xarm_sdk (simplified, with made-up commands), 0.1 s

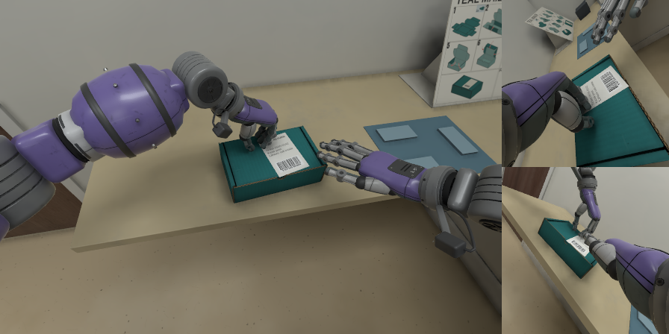R 428 -216 840, 23 16 -96, 78 56 28, 28, tips 55 104 74, 26 141 101, 5 154 102, -18 144 98. L 567 -39 840, 8 3 -100, -39 92 -1, 14, tips 15 -32 124, 21 -61 125, 4 -61 125, -12 -61 122. Base. Head -3 52. Camera 178 -4 1247, 62 -3 -78, -5 -100 0
right.set_servo_cartesian([427.7, -216.3, 840.1, 163.8, 0.3, 125.5])
right.set_gripper_position(252)
right.move_thumb(55.3, 103.6, 74.0)
right.move_index(26.2, 140.6, 100.7)
right.move_middle(4.6, 153.5, 101.5)
right.move_ring(-17.7, 144.4, 97.7)
left.set_servo_cartesian([567.0, -38.6, 839.9, -179.6, 4.9, -156.9])
left.set_gripper_position(123)
left.move_thumb(15.2, -32.4, 124.2)
left.move_index(20.9, -61.0, 125.3)
left.move_middle(3.8, -61.5, 125.2)
left.move_ring(-12.1, -61.4, 121.7)
base.move(0.0, 0.0, 0.0)
head.move(-2.9, 51.5)

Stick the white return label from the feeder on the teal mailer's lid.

right.set_servo_cartesian([427.8, -215.9, 839.0, 163.9, 0.2, 125.5])
right.move_thumb(55.2, 103.6, 74.9)
right.move_index(26.4, 143.5, 96.8)
right.move_middle(4.8, 152.9, 101.9)
right.move_ring(-17.7, 144.6, 97.3)
left.set_servo_cartesian([567.3, -37.2, 835.2, -180.2, 5.0, -156.8])
left.set_gripper_position(133)
left.move_thumb(15.3, -32.7, 124.2)
left.move_index(21.1, -63.9, 126.3)
left.move_middle(3.8, -60.9, 125.2)
left.move_ring(-12.2, -61.3, 121.7)
base.move(0.1, -0.2, 0.0)
